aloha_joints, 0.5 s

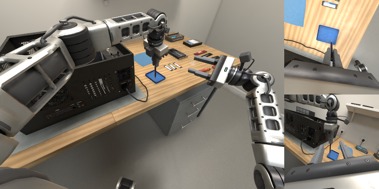R joints 35 15 -7 81 -83 69 -93, 568 -83 166, 32 95 0, 82 -28 51, 50. L joints 92 9 -90 47 -96 79 0, 639 84 104, 25 -5 -97, -60 -79 -12, 8. Torso joints 344. Camera 118 20 409, 68 18 -71, 25 -97 0
[1.605, 0.165, -1.568, 0.814, -1.667, 1.373, -0.004, 0.07, 0.612, 0.258, -0.118, 1.421, -1.445, 1.200, -1.631, 0.46, 0.344]

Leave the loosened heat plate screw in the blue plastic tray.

[1.577, 0.160, -1.505, 0.726, -1.579, 1.390, -0.116, 0.00, 0.612, 0.259, -0.118, 1.420, -1.445, 1.200, -1.632, 0.46, 0.344]
